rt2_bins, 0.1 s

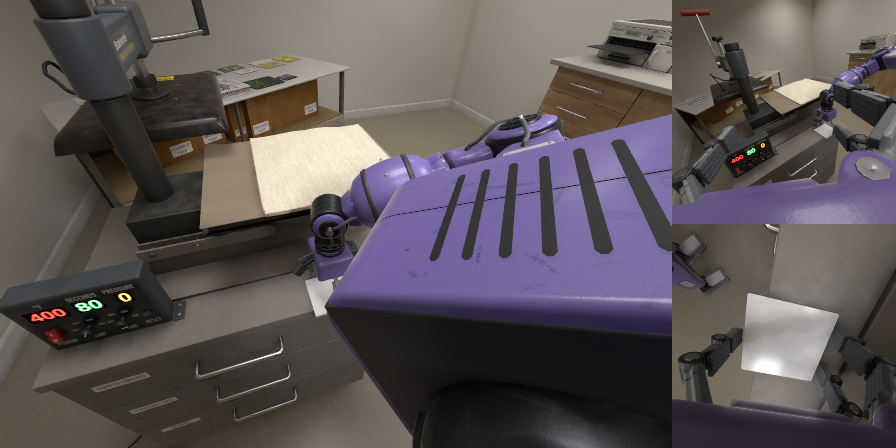R 357 -433 708, -1 0 -100, 72 -69 0, 112. L 451 71 1159, 27 -95 -14, -96 -28 6, 128. Camera 158 -74 1305, 34 -66 -67, -89 -46 0

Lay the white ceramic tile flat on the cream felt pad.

0 128 128 128 128 128 128 69 128 128 128 128 128 128 0
